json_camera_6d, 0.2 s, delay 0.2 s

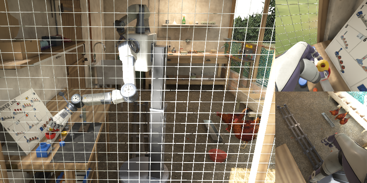R -142 -409 1983, -34 82 47, 81 1 58, 96, tips 15 -12 123, 21 106 124, 4 106 125, -13 107 122, -28 104 102. L -520 212 1297, -65 68 34, 18 -30 94, 19, tips 15 -23 124, 15 -69 125, 7 -45 62, -10 -43 56, -22 -42 51. Base. Camera 1571, 1 -95 -31
{"right": {"position": [-0.142, -0.409, 1.983], "rotation": [-0.468, -0.579, 0.668, 0.815, 0.010, 0.580], "gripper": 0.096, "thumb": [0.015, -0.012, 0.123], "index": [0.021, 0.106, 0.124], "middle": [0.004, 0.106, 0.125], "ring": [-0.013, 0.107, 0.122], "little": [-0.028, 0.104, 0.102]}, "left": {"position": [-0.520, 0.212, 1.297], "rotation": [-0.740, -0.669, -0.070, 0.181, -0.298, 0.937], "gripper": 0.019, "thumb": [0.015, -0.023, 0.124], "index": [0.015, -0.069, 0.125], "middle": [0.007, -0.045, 0.062], "ring": [-0.010, -0.043, 0.056], "little": [-0.022, -0.042, 0.051]}, "base": [0.000, 0.000, 0.000]}

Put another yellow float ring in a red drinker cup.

{"right": {"position": [-0.142, -0.409, 1.982], "rotation": [-0.468, -0.579, 0.668, 0.815, 0.009, 0.580], "gripper": 0.096, "thumb": [0.015, -0.012, 0.123], "index": [0.021, 0.106, 0.124], "middle": [0.004, 0.106, 0.125], "ring": [-0.013, 0.107, 0.122], "little": [-0.028, 0.104, 0.102]}, "left": {"position": [-0.521, 0.213, 1.300], "rotation": [-0.740, -0.669, -0.070, 0.183, -0.301, 0.936], "gripper": 0.004, "thumb": [0.016, -0.034, 0.122], "index": [0.016, -0.057, 0.123], "middle": [0.007, -0.045, 0.063], "ring": [-0.010, -0.043, 0.056], "little": [-0.021, -0.041, 0.052]}, "base": [0.000, 0.000, 0.000]}
